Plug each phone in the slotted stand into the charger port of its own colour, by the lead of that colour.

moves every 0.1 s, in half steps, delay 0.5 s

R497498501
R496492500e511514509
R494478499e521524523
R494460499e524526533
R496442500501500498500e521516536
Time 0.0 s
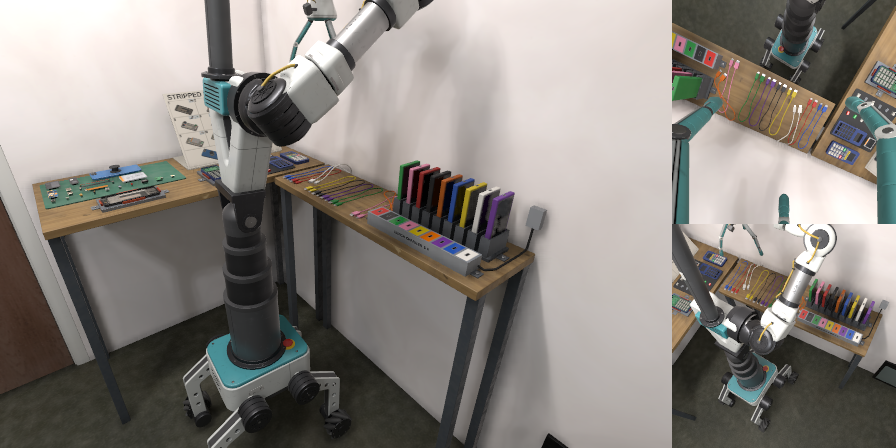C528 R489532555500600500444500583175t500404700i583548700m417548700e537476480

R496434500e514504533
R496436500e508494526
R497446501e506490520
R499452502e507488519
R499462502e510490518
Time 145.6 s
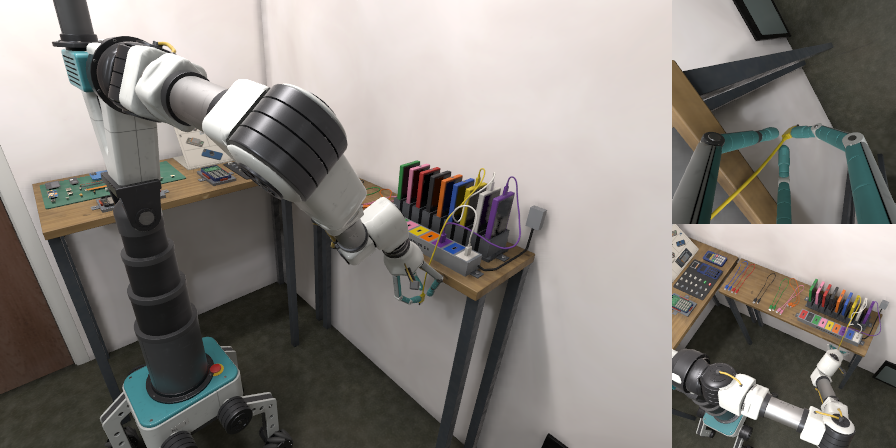C528 R552643436543584533414527542015t500488700i513508699m488507700e484525350

Rt500507499i502501500m506496499
Rm506495499
Rm506494499
Rt500504498i499500500m504495498
Rt500512495i490494496m513490493
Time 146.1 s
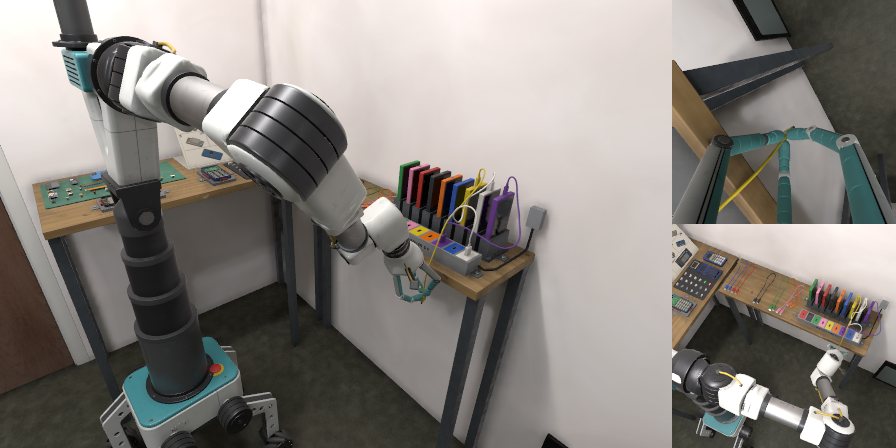C528 R552643436543584533414527542002t500495701i508504699m493505701e484525350

Rt500520491i480489491m522485488
Rt500522490i478487490m526482486
Rt500517492i485491493m521485489
Rt500514495i490493496m516487492
Rt500514494i489493495
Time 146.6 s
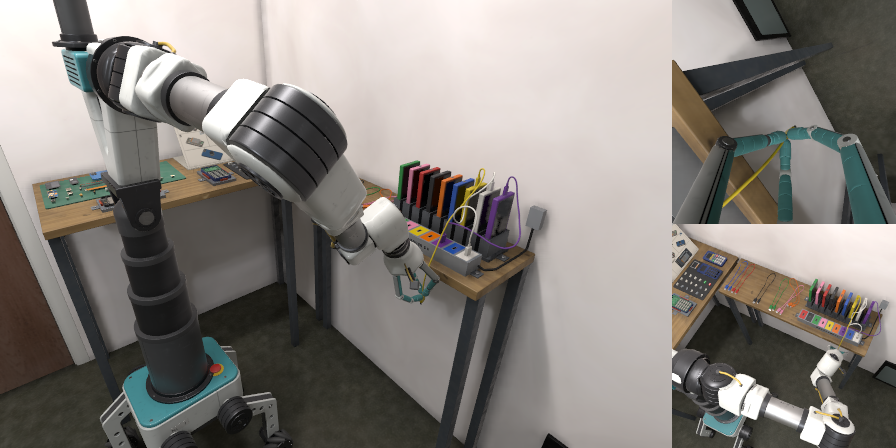C528 R552643436543584533414527542002t500497701i510505699m494505701e484525350

Rt500515494i489492495m517486491
Ri488492495m518486491
hold
Rt500516493i487491494m519486490
R496494500m519485490
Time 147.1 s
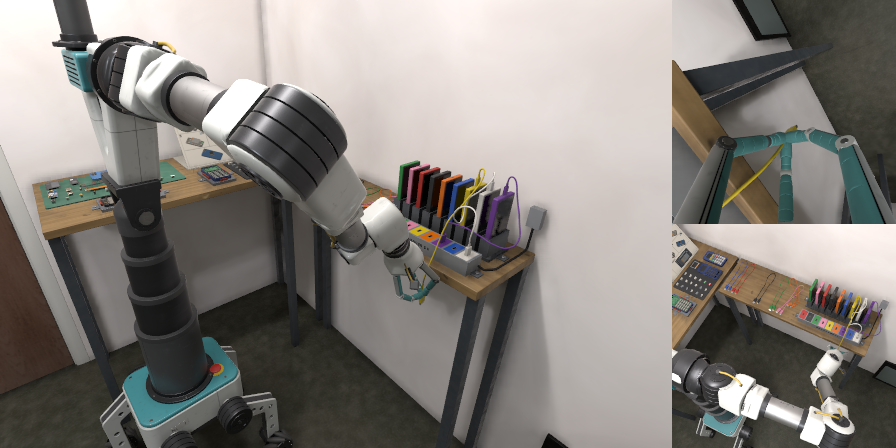C528 R552643436543584533414527542000t500499700i505504698m496506701e484525350

R486474492499500502500t500517493i486491494m520485490
R473446481498502505500i485490493m520485489
R458416485498506510500t500518493m521484489
R451398497498514514500e455474460
R447384529499524522500t500518492i484490492m522484488e471484476
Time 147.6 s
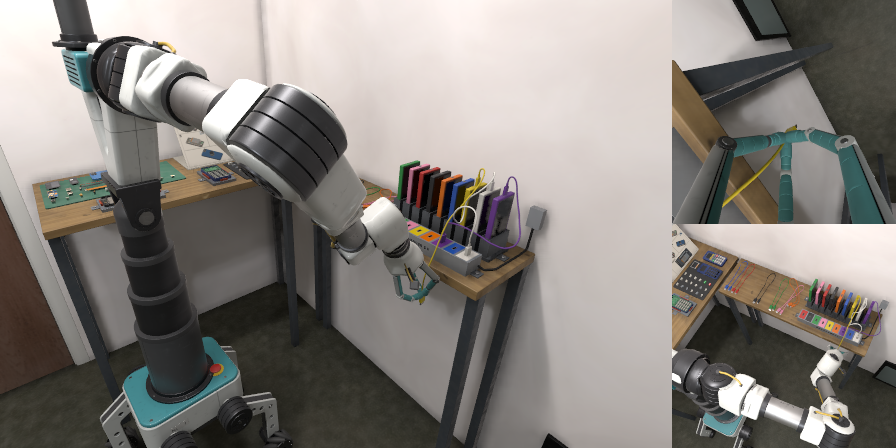C528 R552643436543584533414527542000t500499700i505504698m496506701e484525350

R447376557501534527500t500519492i484489492
R453374580502540529500t500521491i481488491m525482487
R461376590501544527500t500523489i479486489m527481484
R478388596495548520500
R492402600489550510500
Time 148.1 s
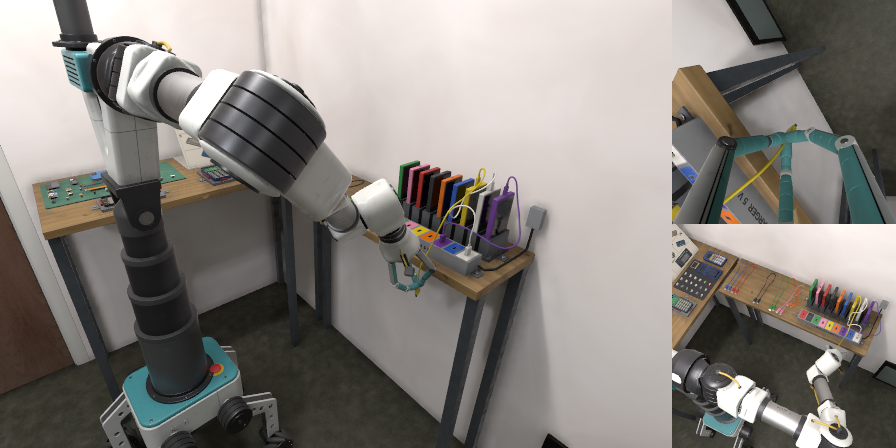C528 R546630434540587530414523547000t500499700i505504698m496506701e476520344

R504418597485548504500
R510432588485542500500t500522490e593496615
R510454560489530499500e561492583
R506472531e530492545
hold
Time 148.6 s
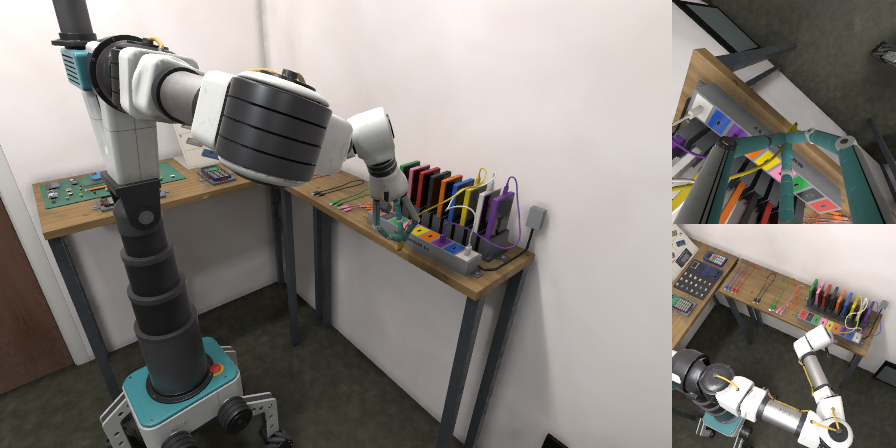C528 R539606450531593520430509571000t500499699i504505698m497506700e487522353

hold
hold
hold
hold
R496498500
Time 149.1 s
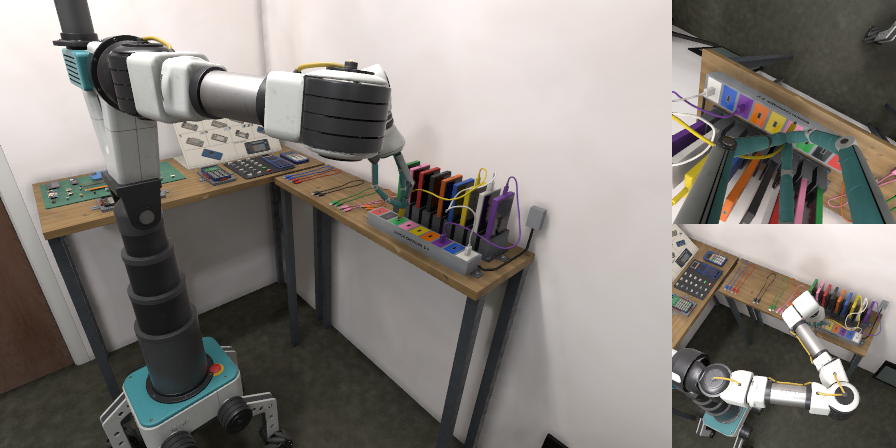C528 R541595463533594505448514584000t500499700i504505698m497506700e500521369

R496500500
hold
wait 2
R524508496503502484500
R550518492505504469500
R555532494506502468500
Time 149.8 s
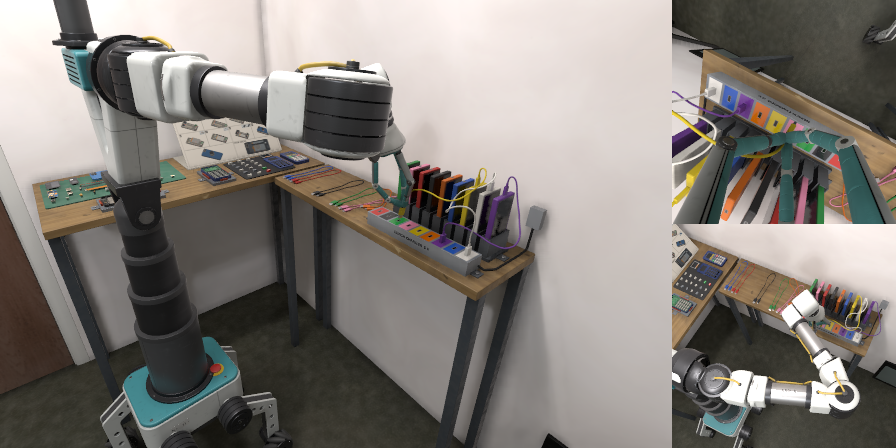C528 R541595463533594505448514584000t500499700i504505698m497506700e500521369

R546536501504502476500
R526526505504500486500
R511512505
R501502503
hold
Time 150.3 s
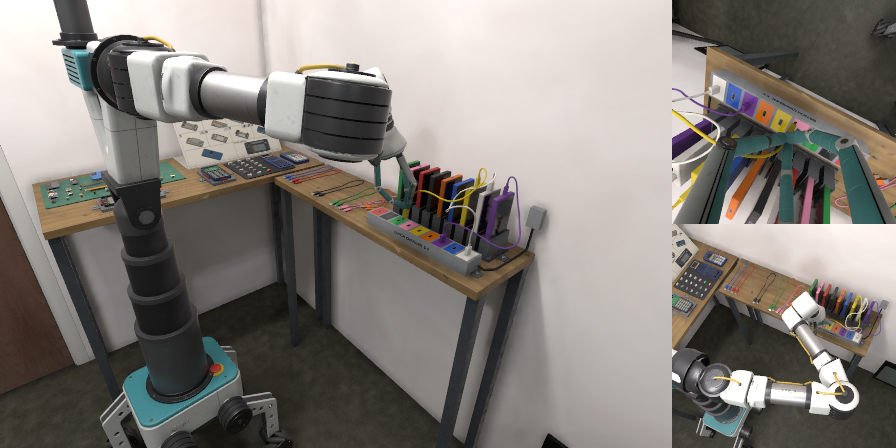C528 R546597462542590506451518585000t500499700i504505698m497506700e499523368

hold
R497504501
R499510502
R499514502
R497514501
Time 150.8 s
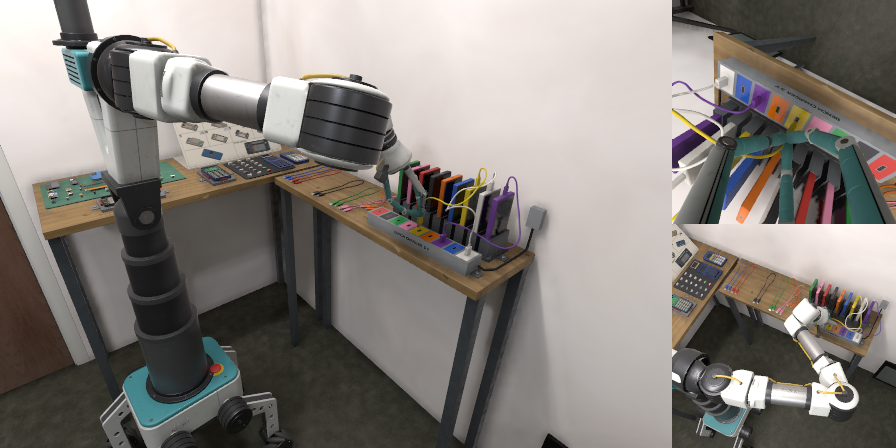C528 R552602463550587508452520586000t500499700i504505698m497506700e499525368

R497512501
R497510501
hold
Rt500519492i483488492m523482488
Rt500517493i485489493m520484489
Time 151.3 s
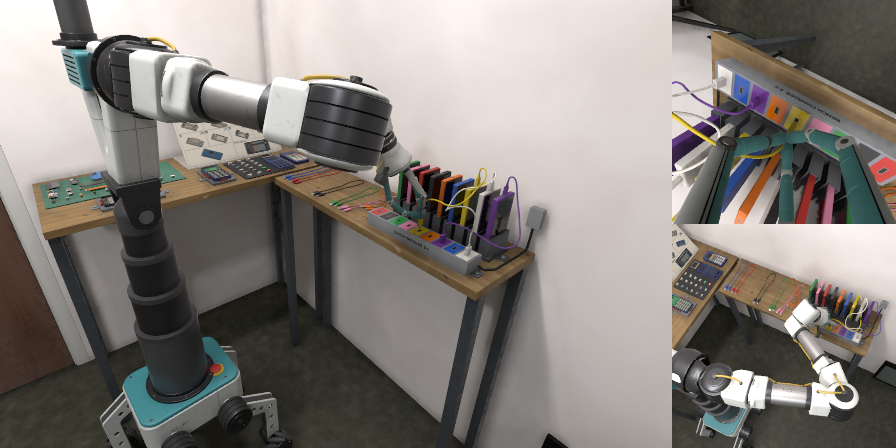C528 R552604463550587508452520586000t500499700i504505698m497506700e500525369

Rt500519491i483488491m523482487
Rt500522490i480487490m525481485
Ri479486490m527480485
R496502498
R496506498
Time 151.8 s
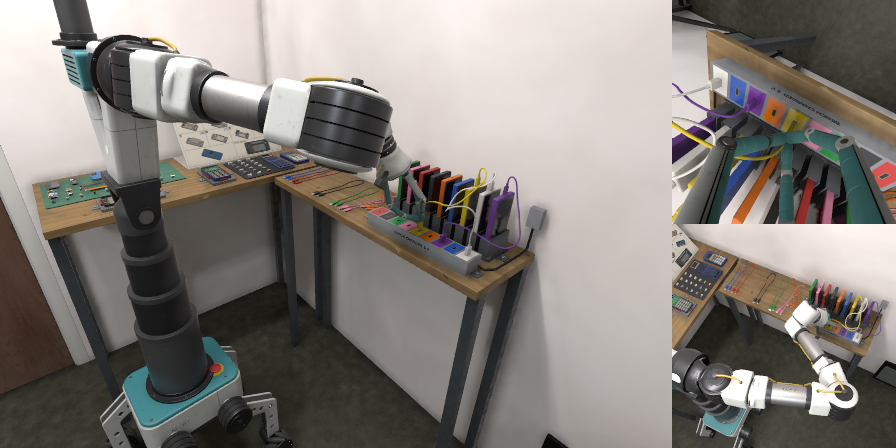C528 R552605463550586508452520586000t500499700i504505697m497506700e500526369

R496510498
R495514498
R495516498
R495518498
R495520498
R496520498
R495520498
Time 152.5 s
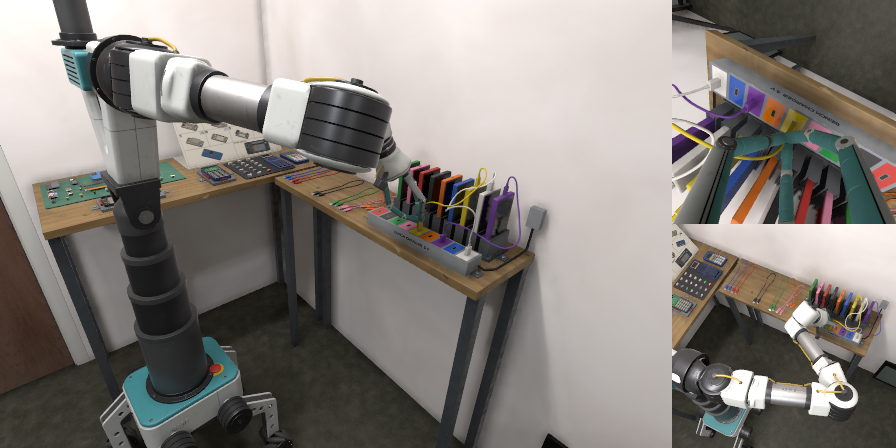C528 R552606463550586508452520586000t500499700i504504697m497506700e500526369

Ri480487490
hold
R497518497t500524489
hold
hold
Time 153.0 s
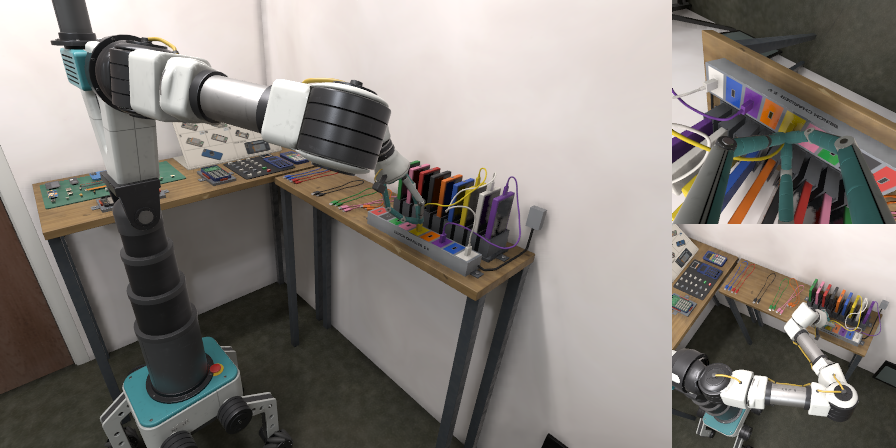C528 R551607463551586508452520586000t500498700i504504697m497505700e500526369

R499508497
R500500496
R502496496
R501492498
hold
R498492499
Rt500521491i483489492m523483488
Rt500514494i491494496m515487492
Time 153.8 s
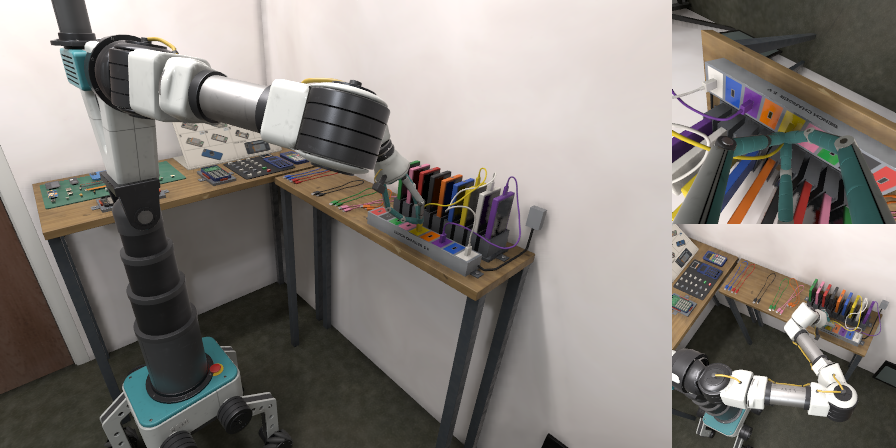C528 R551607463550586508452520586000t500498700i504504697m497505700e500526369

Rt500512496i493495498m513489494
Rt500514495i492494497m514488493
Rt500516493i489492495m517486491
Rt500514495i491493496m514488493
Rt500516494i489492495m517486492
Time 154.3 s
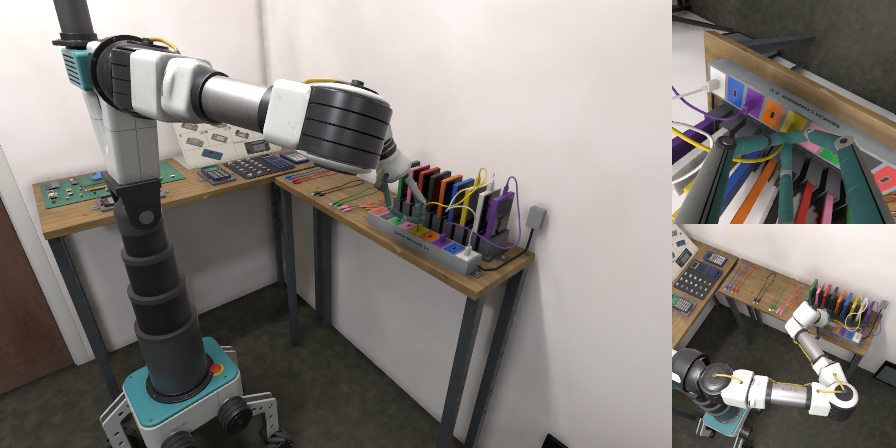C528 R552606463549587508452520586000t500498700i504504697m497506700e500526369

Rt500517493i487491494m518486491
Rt500511495i491493496m513488493
Rt500498497i500499499m501495496
Rt500487499i508503501m491501499
Rt500486500i509505502m489503500
Rt500488500i508505502m489503500
Rt500496500i506504502m495502500
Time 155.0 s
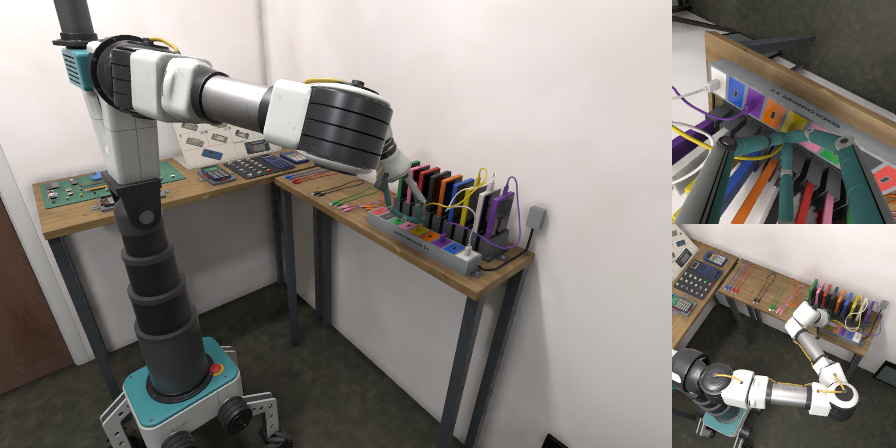C528 R552606463549587508452520586000t500498700i505504698m497506700e500526369

Ri506503502
Rt500501500i506504502m501500500
Rt500501500i507504502
hold
Ri508504502
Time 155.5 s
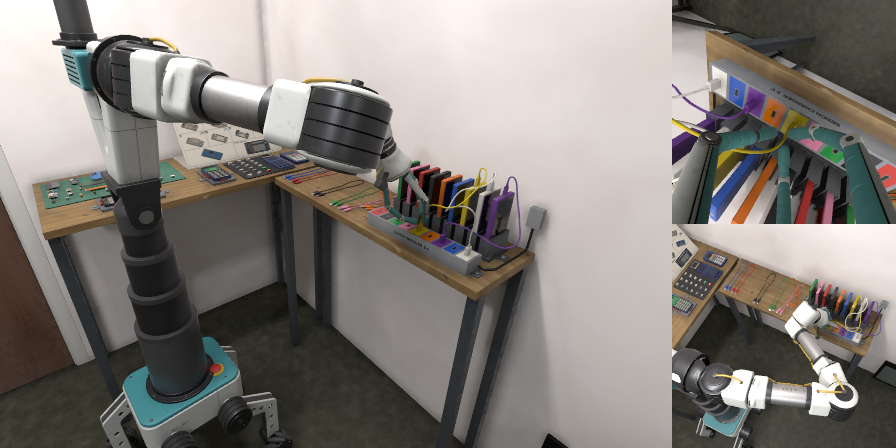C528 R552606463550586508452520586020t500482699i511507698m485508699e500526369

hold
hold
R479474497i508504503
R463446494
R447420496500506504500i501500500
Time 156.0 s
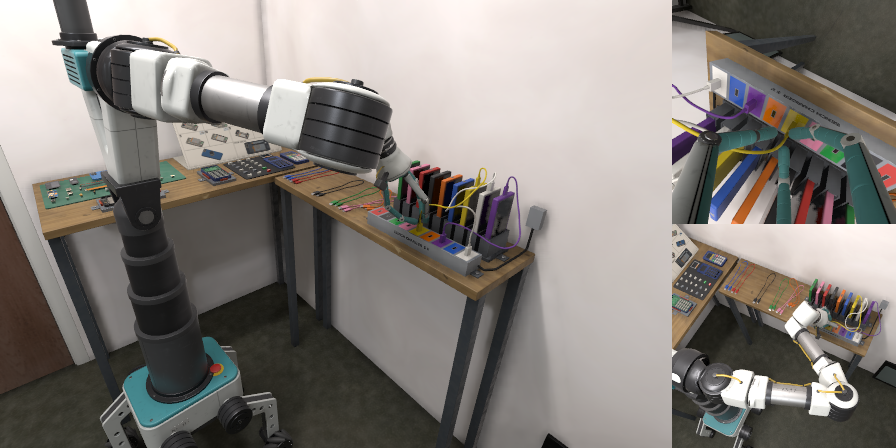C528 R552606463550586508452520586019t500483699i512507699m486508699e500526369

R437414498500514513500i496498498
R433422502501528531500i495497498
R430432508502540549500
R428442513503548561500i498499500e524464535
R425448521504550563500
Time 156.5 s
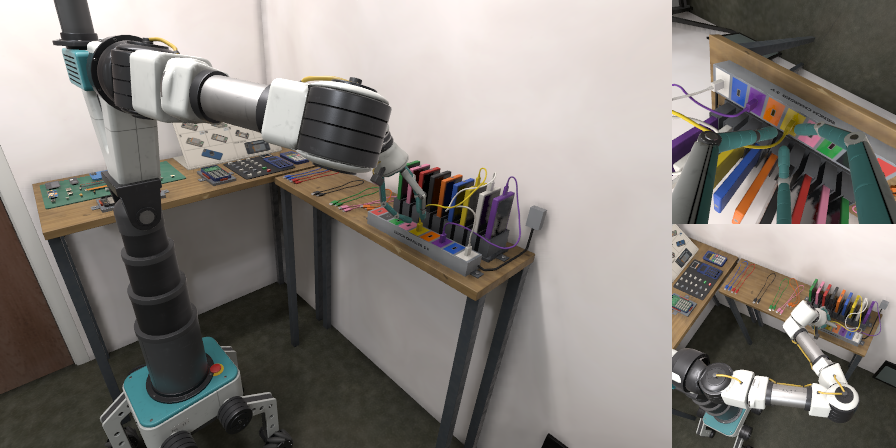C528 R548599462549587508453519586025t500483699i520511701m486508699e499525367

R418456540503550556500
R411466561501550547500
R406484596497550531500
R405500622494548517500
R403510640491546509500
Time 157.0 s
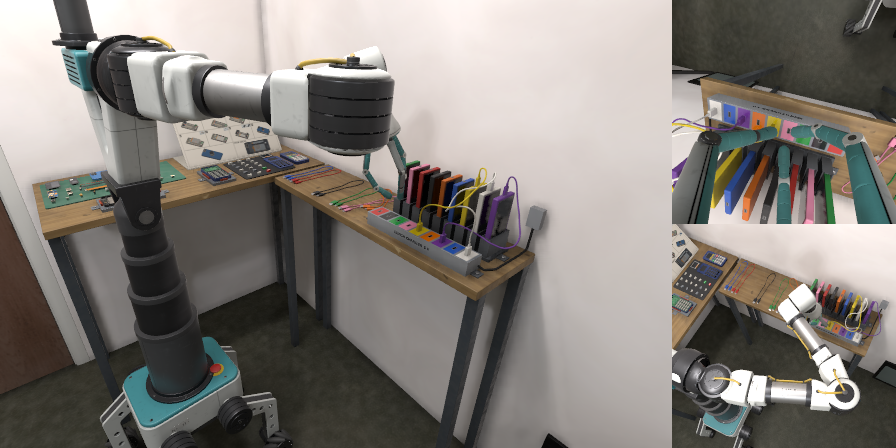C528 R532587463521598500474505596021t500483699i515508699m486508699e502519373

R404514648491544505500e538496658
R404514648491544505500e527492664
R406514648492544503500
R404514648492546503500
R406516648492546503500
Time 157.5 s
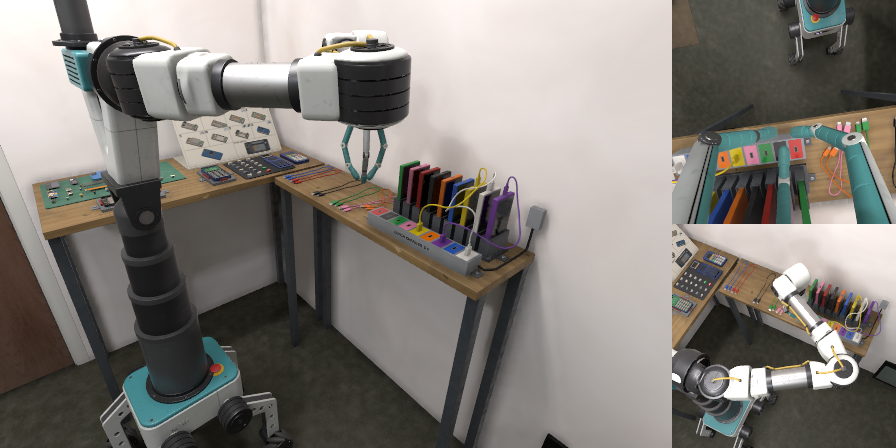C528 R512584482498600496508504600021t500483699i514508699m486508699e511516394

R407516647492546503500e479502657
R407516647494544504500
R407514647494544504500
R405516646494544504500
R407518647492544503500
